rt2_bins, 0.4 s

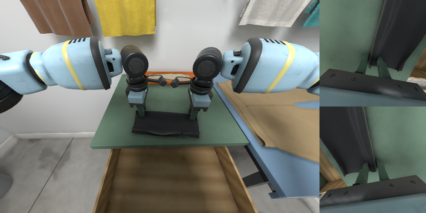R 532 -134 820, 0 -1 -100, 100 -5 0, 26. L 549 72 821, 1 -1 -100, -100 7 -1, 27. Base. Head 0 45. Camera 242 0 1153, 71 0 -71, 0 -100 0

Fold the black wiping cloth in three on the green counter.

0 128 128 126 128 128 128 196 128 128 126 128 128 128 192 128 128 128 128 128
